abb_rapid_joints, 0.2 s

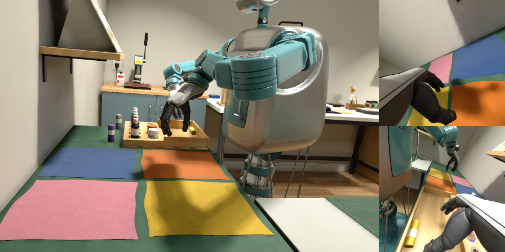R joints 26 78 -37 129 103 -55 -25, 297 -222 895, -32 16 -94, 42 91 1, 86, tips 15 -3 124, 22 97 126, 4 97 125. L joints 79 45 -85 139 43 -115 119, 402 203 930, 0 0 -100, -82 -57 0, 60, tips 15 -10 124, 21 -85 125, 4 -84 125. Torso joints 287. Base. Camera 570 1006 1131, -24 -94 -22, -97 23 9
T_ROB_R: MoveAbsJ [25.5,78.2,-37.1,129.2,103.5,-54.8,-25.3], vmax, fine, tool0;
T_ROB_R: g_MoveTo 85.7;
T_ROB_R: Set_thumb [15.0,-3.4,124.3];
T_ROB_R: Set_index [21.6,97.2,125.6];
T_ROB_R: Set_middle [3.8,97.3,125.2];
T_ROB_L: MoveAbsJ [78.9,45.2,-84.9,138.9,42.6,-115.3,118.8], vmax, fine, tool0;
T_ROB_L: g_MoveTo 59.7;
T_ROB_L: Set_thumb [14.9,-9.7,124.4];
T_ROB_L: Set_index [20.9,-84.5,125.3];
T_ROB_L: Set_middle [4.3,-84.3,125.3];
Set_torso [286.8];
Set_base [0.0,0.0,0.0];

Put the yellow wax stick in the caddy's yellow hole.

T_ROB_R: MoveAbsJ [26.6,75.1,-38.0,128.4,103.3,-60.3,-31.1], vmax, fine, tool0;
T_ROB_R: g_MoveTo 85.8;
T_ROB_R: Set_thumb [15.1,-3.4,124.3];
T_ROB_R: Set_index [21.5,97.5,125.5];
T_ROB_R: Set_middle [3.8,97.6,125.2];
T_ROB_L: g_MoveTo 59.8;
T_ROB_L: Set_thumb [15.1,-9.7,124.4];
T_ROB_L: Set_index [20.9,-84.7,125.3];
T_ROB_L: Set_middle [4.3,-84.1,125.3];
